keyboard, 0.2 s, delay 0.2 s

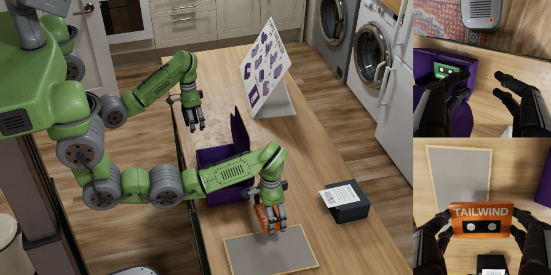R 137 1128 913, 2 100 0, -27 0 96, 102, tips 18 -60 147, 18 58 147, -18 58 147, -18 -60 148. L -106 1088 1324, 7 98 -19, -34 21 92, 43, tips 18 29 147, 18 -29 147, -18 -29 147, -18 29 147. Base. Camera 2112, -4 66 75, 100 5 0

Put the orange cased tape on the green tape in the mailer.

R> a35 w32 e1 x15
